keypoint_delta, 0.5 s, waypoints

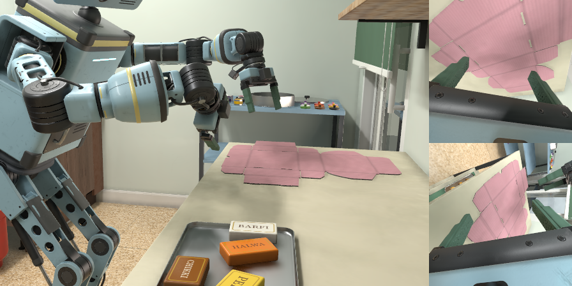R 17 207 1181, 26 56 79, 20 -83 52, 110. L 160 195 1452, 24 93 -28, 75 0 66, 110. Base. Camera 1168, 0 21 98, 100 -2 0

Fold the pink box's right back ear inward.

R501499500514441537484562462 L532589495492499496508501508 B500500500
